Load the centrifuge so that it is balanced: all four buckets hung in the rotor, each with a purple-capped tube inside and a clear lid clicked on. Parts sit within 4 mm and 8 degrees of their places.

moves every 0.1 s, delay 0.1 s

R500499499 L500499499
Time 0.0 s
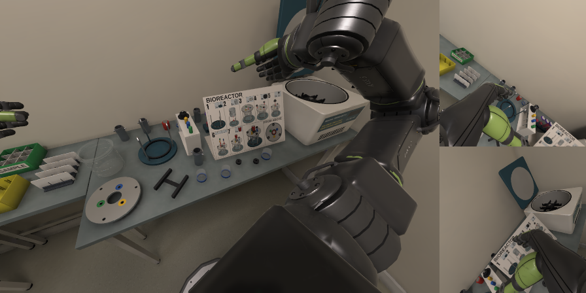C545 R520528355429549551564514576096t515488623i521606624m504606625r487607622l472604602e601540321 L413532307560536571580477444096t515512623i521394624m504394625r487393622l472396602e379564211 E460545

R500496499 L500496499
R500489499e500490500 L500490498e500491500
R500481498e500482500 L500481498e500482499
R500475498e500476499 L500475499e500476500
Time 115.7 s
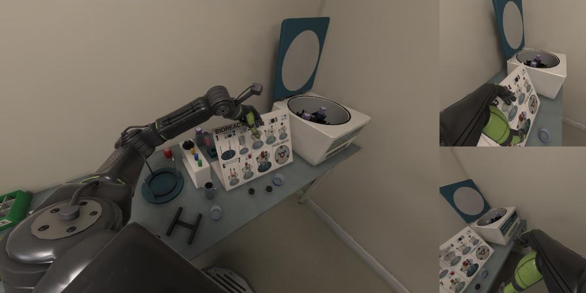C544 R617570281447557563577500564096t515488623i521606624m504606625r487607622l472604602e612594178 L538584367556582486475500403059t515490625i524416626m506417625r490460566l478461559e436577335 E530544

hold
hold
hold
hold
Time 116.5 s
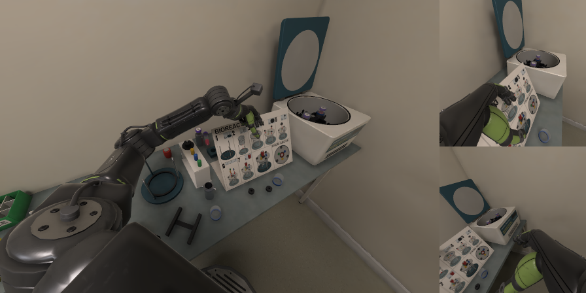C544 R617570281447557563576500564096t515488623i521606624m504606625r487607622l472604602e611594178 L537584367556582486475500403059t515490625i524416626m506417625r490460566l478461559e435577335 E530544

L523542487501492505500
L527549485501490506500
L529552484501489506500
L529553484501488505500e538524490
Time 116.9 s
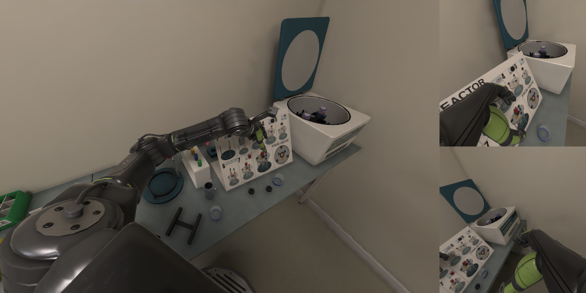C544 R617570281447557563576500564096t515488623i521606624m504606625r487607622l472604602e611594178 L547601362551586493486500401059t515490625i524416626m506417625r490460566l478461559e446585334 E530544

L528553484500488505500e540522488
L526550486500488505500
L520543489500490504500
L514531492500493503500
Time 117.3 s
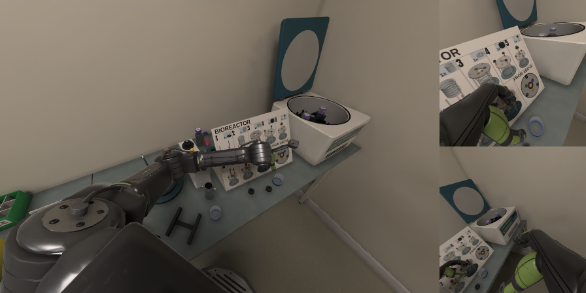C544 R616571281447557563576500564096t515488623i521606624m504606625r487607622l472604602e611594178 L557622356546589500501500400059t515490625i524416626m506417625r490460566l478461559e462595328 E530544

L506517496500496502500
hold
hold
hold
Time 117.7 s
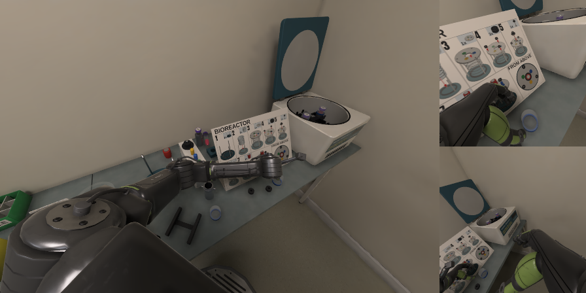C544 R616570281447557563576500564096t515488623i521606624m504606625r487607622l472604602e611594178 L563634354542591504511500401059t515490625i524416626m506417625r490460566l478461559e468599325 E530544

hold
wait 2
L499499501
hold
hold
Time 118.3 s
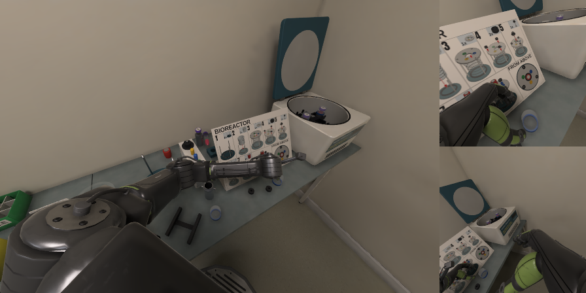C544 R616570281447557563576500564096t515488623i521606624m504606625r487607622l472604602e611594178 L563634354542591504511500401059t515490625i524416626m506417625r490460566l478461559e469599325 E530544

hold
L504510499
L510521498
L513526499e513505493
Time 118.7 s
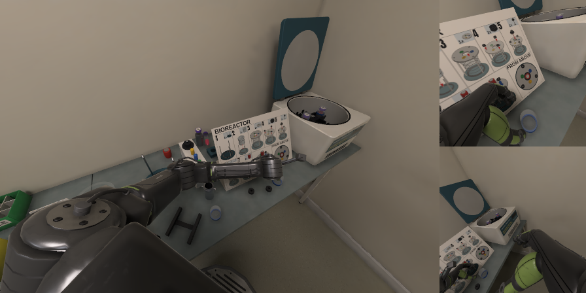C544 R616570281447557563576500564096t515488623i521606624m504606625r487607622l472604602e611594178 L564637354542591504511500401059t515490625i524416626m506417625r490460566l478461559e469599324 E530544

L514523500
L512517501
L508511500
hold
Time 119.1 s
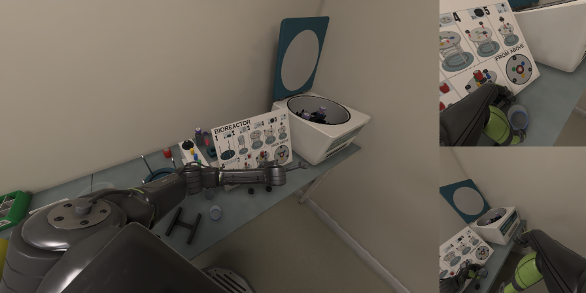C544 R616570281447557563576500564096t515488623i521606624m504606625r487607622l472604602e611594178 L570645354542591504510500401059t515490625i524416626m506417625r490460566l478461559e475601321 E530544

hold
L499499500
hold
L499499499
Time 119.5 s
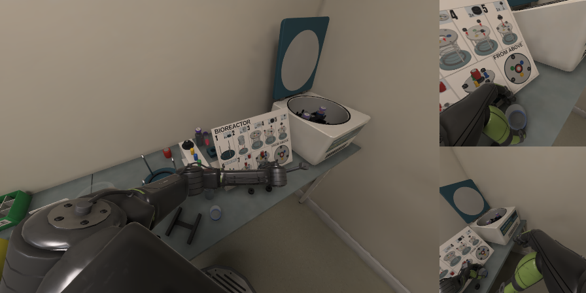C544 R616570281447557563576500564096t515488623i521606624m504606625r487607622l472604602e611594178 L571647354542591504510500401059t515490625i524416626m506417625r490460566l478461559e476602321 E530544

L499499499500500499500t500496500i500505500m500505500
L498500499
Lt500496500i500505500m500505500
Lt500496500i500505500m500505500
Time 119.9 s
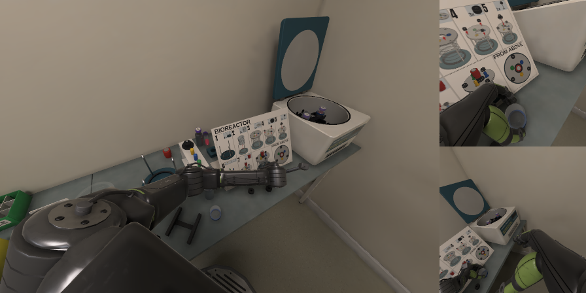C544 R616570281447557563576500564096t515488623i521606624m504606625r487607622l472604602e611594178 L571647354542590504510500401053t515488625i524420626m506420625r490460566l478461559e476602320 E530544

Lt500496500i500505500m500505500
Lt500496500i500506500m500505500
Lt500496500i500506500m500505500
Lt500495500i500506500m500505500
